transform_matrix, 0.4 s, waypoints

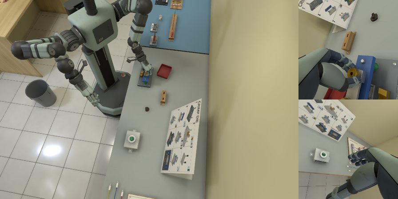R 479 -344 386, 0 0 -100, 100 0 0, 81, tips 13 -10 103, 18 89 104, 3 90 105, -11 90 102. L 427 84 99, -1 0 -100, -100 -1 1, 17, tips 14 -23 104, 20 -52 105, 6 -53 105, -9 -36 47. Base. Camera 1016 -447 1241, -33 31 -89, 70 71 -1
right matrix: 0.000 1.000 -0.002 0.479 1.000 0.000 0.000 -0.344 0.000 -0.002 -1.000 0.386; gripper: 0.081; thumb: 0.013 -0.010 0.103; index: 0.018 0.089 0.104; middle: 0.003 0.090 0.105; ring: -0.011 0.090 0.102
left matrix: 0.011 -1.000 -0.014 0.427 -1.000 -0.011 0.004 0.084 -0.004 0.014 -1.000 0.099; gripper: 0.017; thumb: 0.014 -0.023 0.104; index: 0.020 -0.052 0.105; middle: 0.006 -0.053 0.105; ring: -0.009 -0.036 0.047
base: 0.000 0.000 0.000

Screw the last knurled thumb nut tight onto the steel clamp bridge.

right matrix: 0.000 1.000 -0.001 0.479 1.000 0.000 -0.001 -0.345 -0.001 -0.001 -1.000 0.386
left matrix: -0.610 -0.792 -0.020 0.425 -0.793 0.610 -0.003 0.084 0.015 0.014 -1.000 0.100; gripper: 0.002; thumb: 0.012 -0.044 0.097; index: 0.018 -0.041 0.101; middle: 0.005 -0.044 0.101
